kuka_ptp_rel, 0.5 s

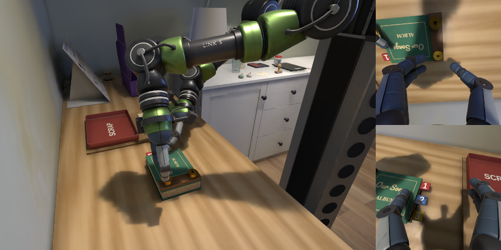R joints -21 4 57 73 -42 9, 544 38 66, 76 31 -57, 46 -87 14, 119, tips 0 -68 146, 12 68 147, -12 68 147. L joints -7 16 62 -37 -91 -76, 529 228 95, -6 -2 -100, -8 100 -1, 46, tips 0 32 145, 12 -31 146, -12 -31 146. Torso joints 831. Base. Camera 543 636 423, -15 -87 -47, -99 16 2

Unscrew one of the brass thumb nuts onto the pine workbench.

R: PTP_REL {A1 0.02, A2 0.11, A3 -0.18, A4 0.04, A5 -0.01, A6 -0.06}
R: GRIP(118.8)
L: PTP_REL {A1 3.30, A2 -10.18, A3 12.44, A4 10.92, A5 30.19, A6 -45.03}
L: GRIP(49.0)
